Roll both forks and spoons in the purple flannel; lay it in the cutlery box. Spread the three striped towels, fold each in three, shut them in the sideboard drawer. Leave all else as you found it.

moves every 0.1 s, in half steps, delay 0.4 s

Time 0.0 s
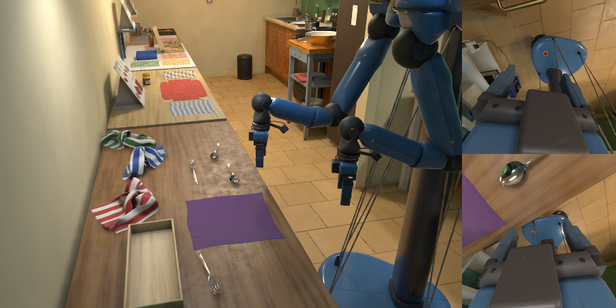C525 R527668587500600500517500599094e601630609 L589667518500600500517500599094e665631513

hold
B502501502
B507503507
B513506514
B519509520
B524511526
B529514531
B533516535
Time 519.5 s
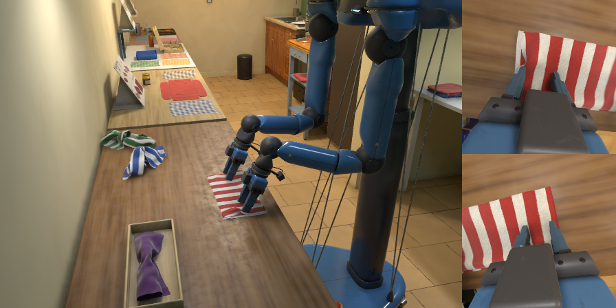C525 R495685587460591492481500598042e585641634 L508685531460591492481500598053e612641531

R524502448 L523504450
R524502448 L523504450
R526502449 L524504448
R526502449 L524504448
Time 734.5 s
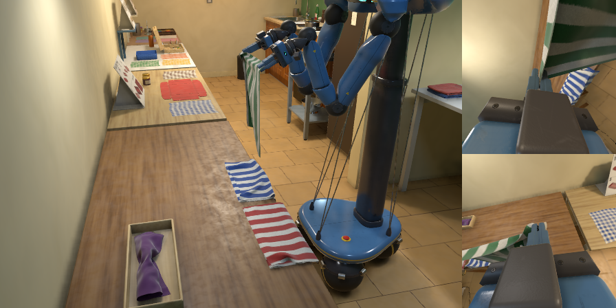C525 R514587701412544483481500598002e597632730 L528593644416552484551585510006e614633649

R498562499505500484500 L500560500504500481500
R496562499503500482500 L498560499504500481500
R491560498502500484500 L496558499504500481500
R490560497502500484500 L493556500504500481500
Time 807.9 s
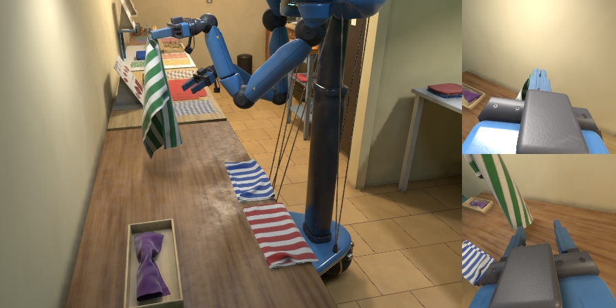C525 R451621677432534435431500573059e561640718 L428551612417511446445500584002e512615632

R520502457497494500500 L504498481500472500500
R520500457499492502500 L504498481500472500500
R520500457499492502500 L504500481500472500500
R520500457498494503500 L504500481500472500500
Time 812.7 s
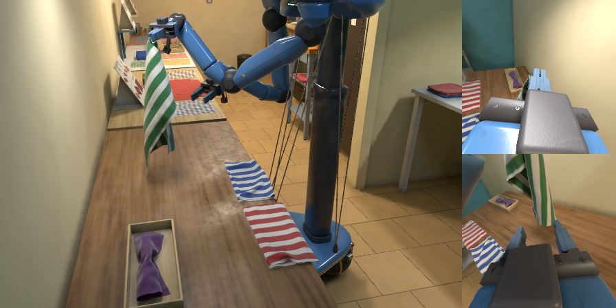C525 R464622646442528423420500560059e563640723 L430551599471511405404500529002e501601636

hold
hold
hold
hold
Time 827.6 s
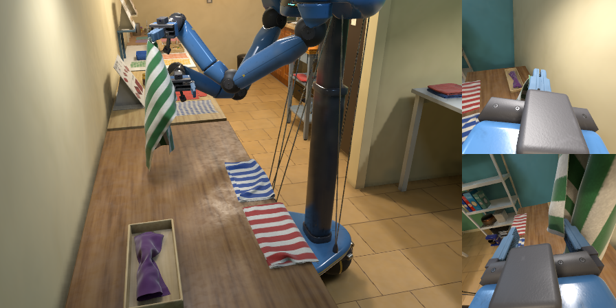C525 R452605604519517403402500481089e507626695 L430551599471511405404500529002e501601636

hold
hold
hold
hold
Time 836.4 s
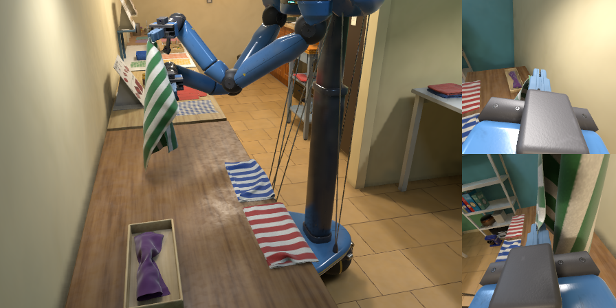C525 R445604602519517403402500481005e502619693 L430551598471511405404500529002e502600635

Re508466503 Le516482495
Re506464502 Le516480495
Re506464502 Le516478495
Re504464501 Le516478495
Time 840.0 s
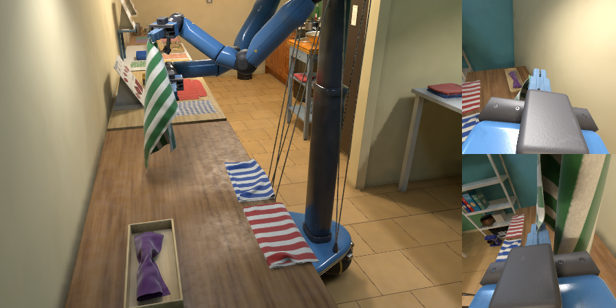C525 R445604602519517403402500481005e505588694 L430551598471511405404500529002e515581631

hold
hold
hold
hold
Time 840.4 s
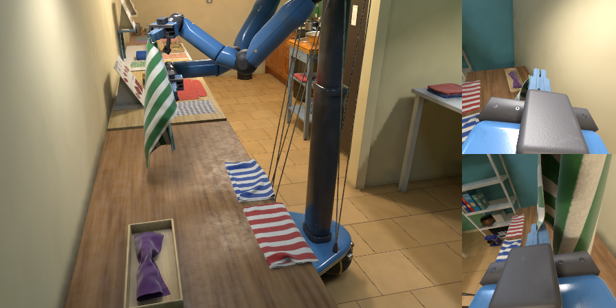C525 R445604602519517403402500481005e505588694 L430551598471511405404500529002e515581631

hold
hold
hold
hold
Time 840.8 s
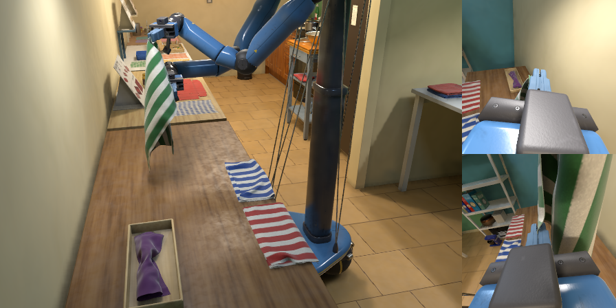C525 R445604602519517403402500481005e505588694 L430551598471511405404500529002e515581631

hold
hold
hold
hold
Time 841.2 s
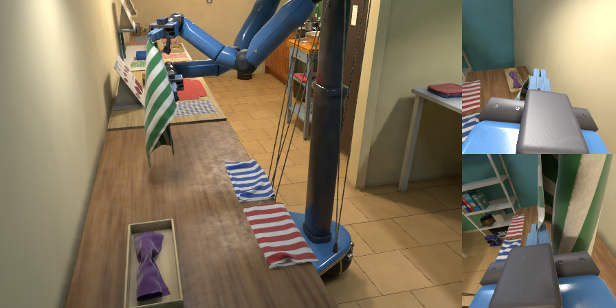C525 R445604602519517403402500481005e505588694 L430551598471511405404500529002e515581631

hold
hold
hold
hold
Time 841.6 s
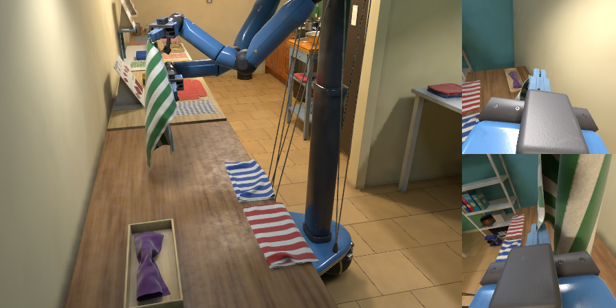C525 R445604602519517403402500481005e505588694 L430551598471511405404500529002e515581631

hold
hold
hold
hold
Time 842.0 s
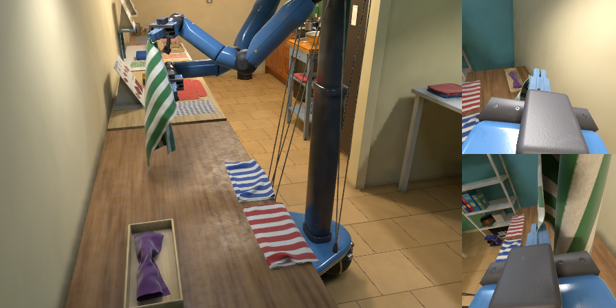C525 R445604602519517403402500481005e505588694 L430551598471511405404500529002e515581631

hold
hold
hold
hold
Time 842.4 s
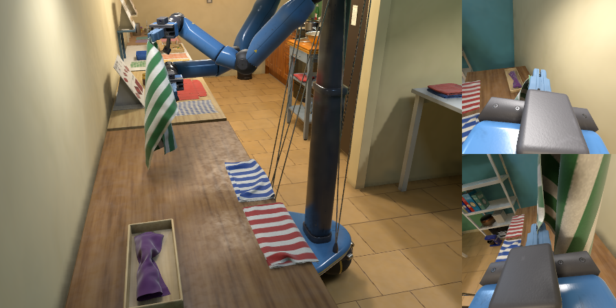C525 R445604602519517403402500481005e505588694 L430551598471511405404500529002e515581631

hold
hold
hold
hold
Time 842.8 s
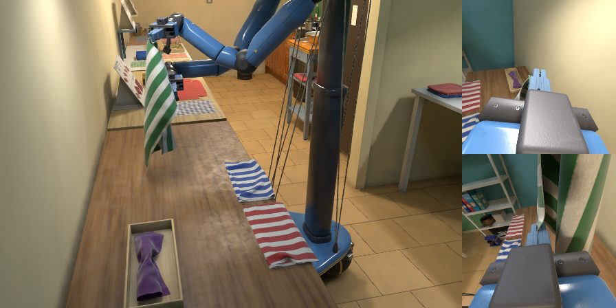C525 R445604602519517403402500481005e505588694 L430551598471511405404500529002e515581631

hold
hold
hold
hold
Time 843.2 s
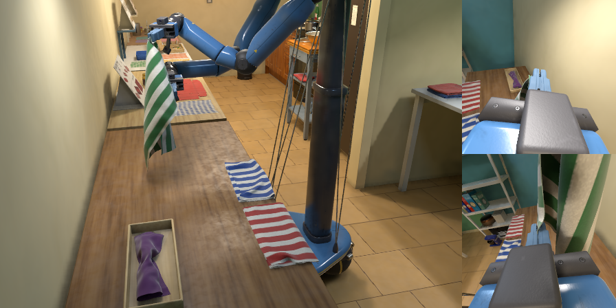C525 R445604602519517403402500481005e505588694 L430551598471511405404500529002e515581631

hold
hold
hold
hold
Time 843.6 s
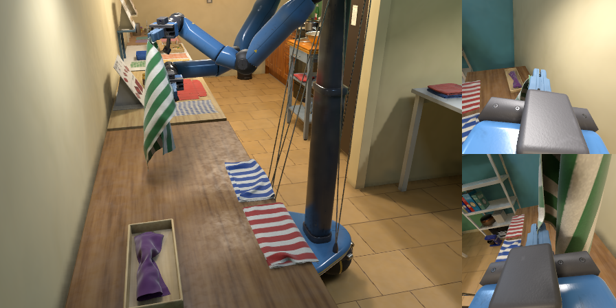C525 R445604602519517403402500481005e505588694 L430551598471511405404500529002e515581631

hold
hold
hold
hold
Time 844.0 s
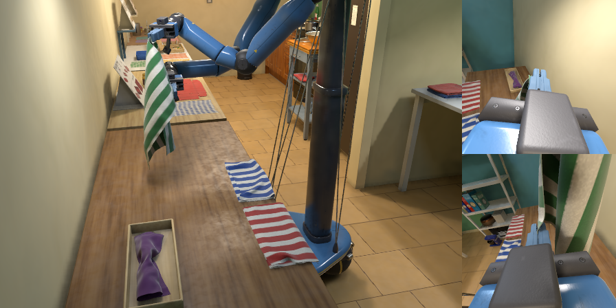C525 R445604602519517403402500481005e505588694 L430551598471511405404500529002e515581631

hold
hold
hold
hold
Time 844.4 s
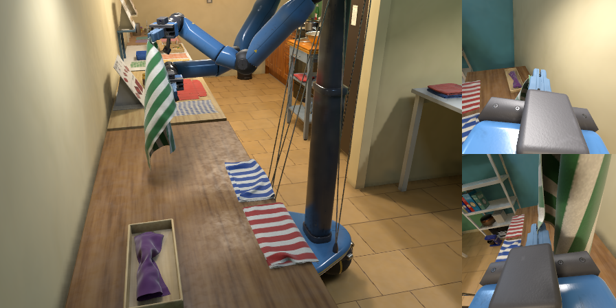C525 R445604602519517403402500481005e505588694 L430551598471511405404500529002e515581631

hold
hold
hold
hold
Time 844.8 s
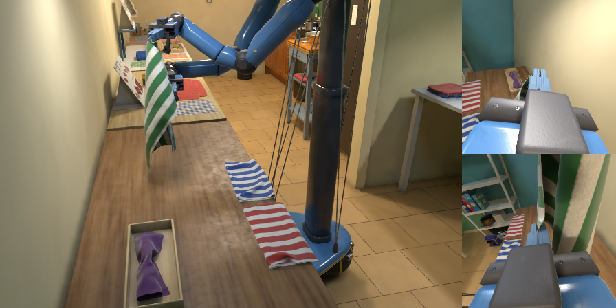C525 R445604602519517403402500481005e505588694 L430551598471511405404500529002e515581631

hold
hold
hold
hold
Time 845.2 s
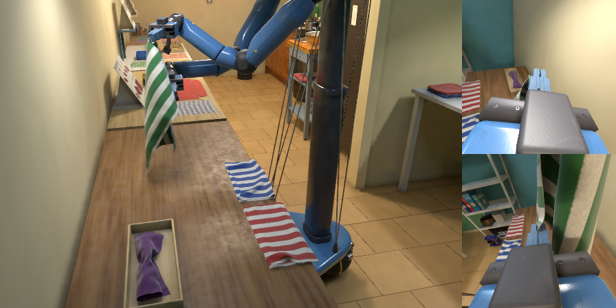C525 R445604602519517403402500481005e505588694 L430551598471511405404500529002e515581631

hold
hold
hold
hold
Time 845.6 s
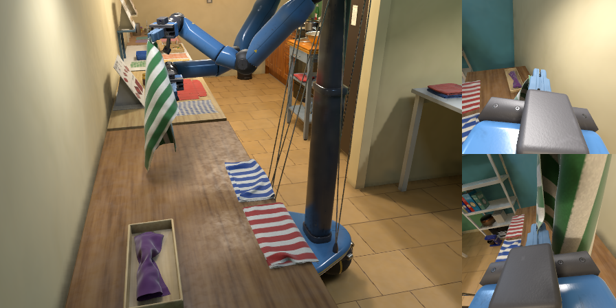C525 R445604602519517403402500481005e505588694 L430551598471511405404500529002e515581631

hold
hold
hold
hold
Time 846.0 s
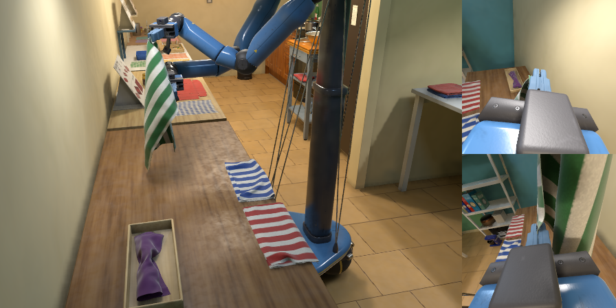C525 R445604602519517403402500481005e505588694 L430551598471511405404500529002e515581631

hold
hold
hold
hold
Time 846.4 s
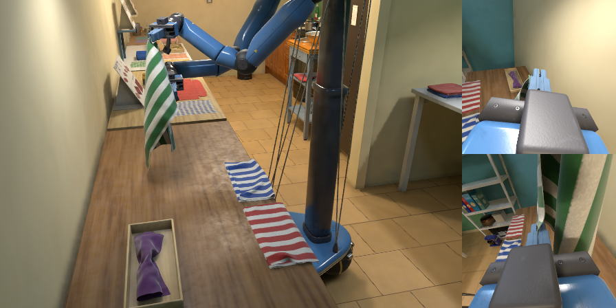C525 R445604602519517403402500481005e505588694 L430551598471511405404500529002e515581631

hold
hold
hold
hold
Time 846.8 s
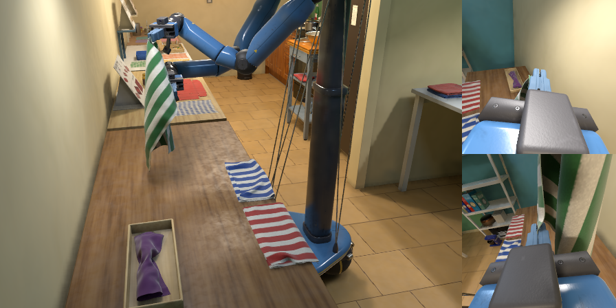C525 R445604602519517403402500481005e505588694 L430551598471511405404500529002e515581631

hold
hold
hold
hold
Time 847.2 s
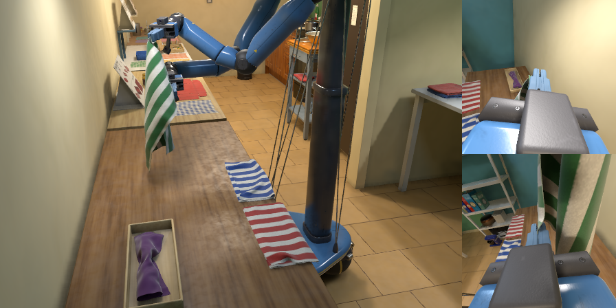C525 R445604602519517403402500481005e505588694 L430551598471511405404500529002e515581631

hold
hold
hold
hold
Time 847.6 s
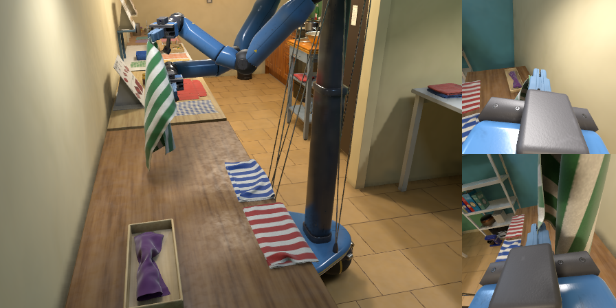C525 R445604602519517403402500481005e505588694 L430551598471511405404500529002e515581631

hold
hold
L500498500500500503500
R500498500 L500498500504502505500
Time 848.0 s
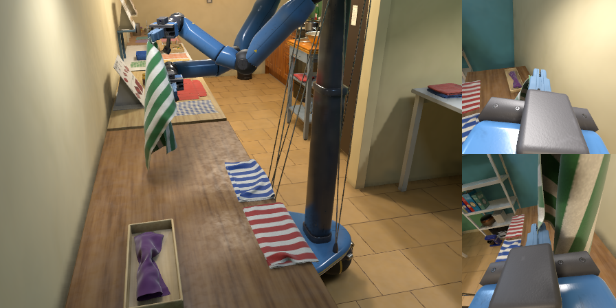C525 R445604602519517403402500481005e505588694 L430551598471511405404500529002e515581631

R500496500500502500500 L500498500509502512500
R500496500502504501500 L497498500514504515500
R500496500502506501500 L496496499516506519500
R499494502500506500500 L496496499517506520500
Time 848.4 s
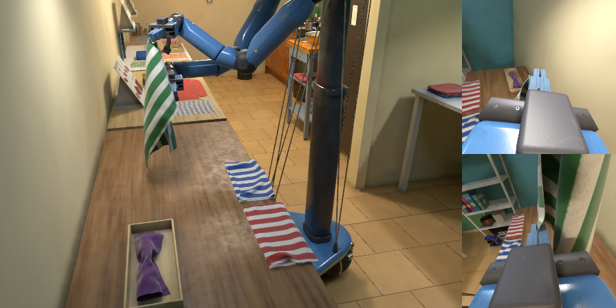C525 R445604602519517403402500481005e505588694 L430551598471511405404499529002e515581631

R500496503501506498500 L496498502519506522500
R500496503 L494498501520506523500
R500494503502504501500 L493498500519506522500
R498494503502506501500 L493496500518506523500
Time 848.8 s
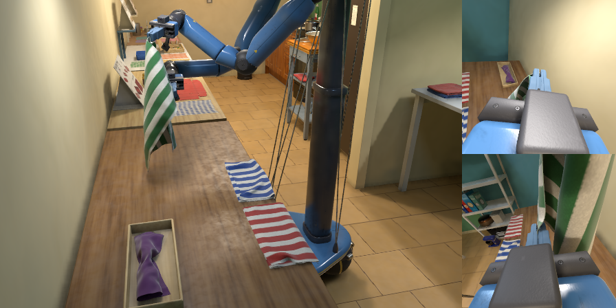C525 R445603602516518403401500483005e506589695 L429551598466516407406486532002e515581631

R499494504500506500500 L494496501518506523500
R499494504500506500500 L494498501519506522500
R499494504 L493498502519508522500
R499494504503504500500 L493498502519508522500
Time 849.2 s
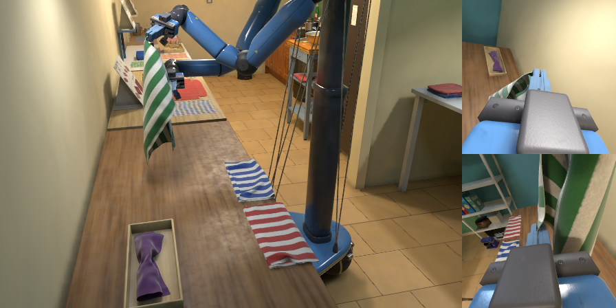C525 R444602603513519403401500487005e508590696 L428550599459523412412466532002e515581630

R498494506503506500500 L494498501520506523500
R500494507500506500500 L494498501519506524500
R500494507500506500500 L493498502518506523500
R501494506502506501500 L493498502519506522500
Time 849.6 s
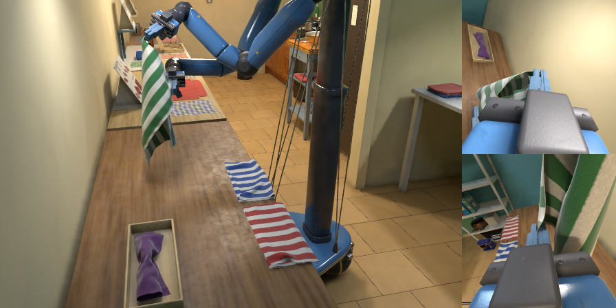C525 R444601604509519402400500491005e510592697 L426550599450528418421447530002e516582629

R498492506502506501500 L494500501520506520500
R498494506500506503500 L494500501521506518500
R497494508501508506500 L493500502524504515500
R498494509504510508500 L493502502526502512500
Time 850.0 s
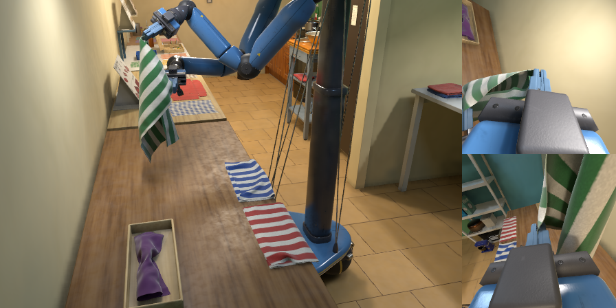C525 R444600605504520402400500495005e513593698 L424550599441530425433430525002e518584627

R497492510503512510500 L493502502528502513500
R498494513503512510500 L493502502528504513500
R498494513503512510500 L495502504527504510500
R498492513503510510500 L495500504527502510500
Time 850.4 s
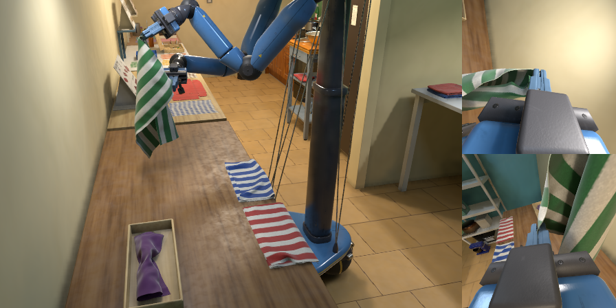C525 R443599607498522402400497502005e516595700 L423550600433534434445417512002e518585624

R496490515501510508500 L493500502527502510500
R497492518501512508500 L493502502529504512500
R497492518503512510500 L492502504529504512500
R498492519503510510500 L494502505526502512500
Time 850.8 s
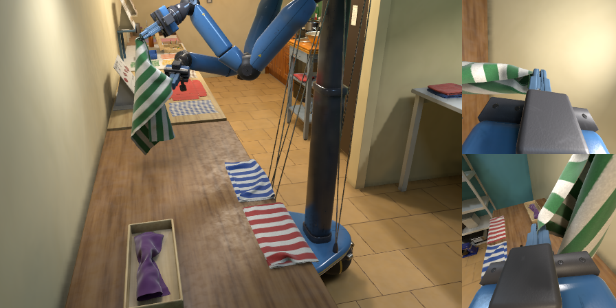C525 R442598609488524404401490510005e520597701 L421551600429541442452412497002e517584623

R497492520503512510500 L494502505526502512500
R497492520504512508500 L494502505527504510500
R497490520504510508500 L492502504529504512500
R497490520501510508500 L492502504529502512500
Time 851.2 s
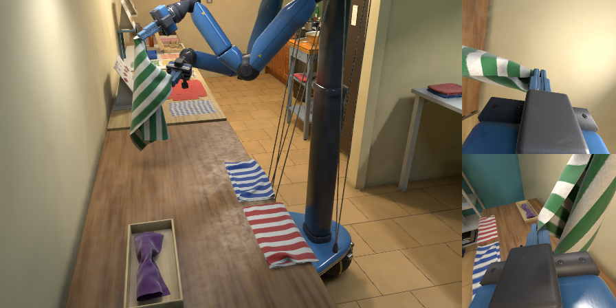C525 R442596613478525405403483518005e524599704 L419551601424546454459411479002e516584620

R497492520501510508500 L495502504524502511500
R497492518501510508500 L495500504520502510500
R499494512501506506500 L495500504515502506500
R500496507500504503500 L499500502509502504500
